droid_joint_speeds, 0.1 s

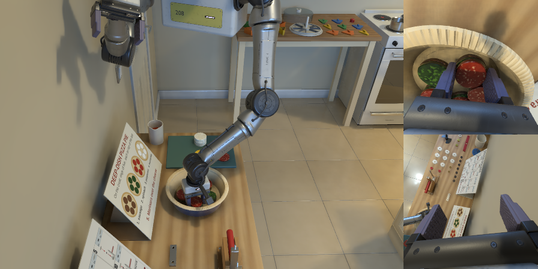R joints 63 -11 -22 95 16 -110 -18, 609 22 727, 64 31 -70, 69 -63 35, 94. L joints 26 16 -60 58 35 -63 79, 447 156 41, 0 0 -100, 65 -76 0, 49. Torso joints 748. Base. Camera 1296 525 1044, -74 -30 -60, -39 92 1

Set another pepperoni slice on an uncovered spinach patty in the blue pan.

[0.00, 0.00, 0.00, 0.00, 0.00, 0.00, 0.00, 0.00, 0.00, 0.00, 0.00, 0.00, 0.00, 0.00, 0.00, 0.35, 0.000, 0.000, 0.000, 0.00]
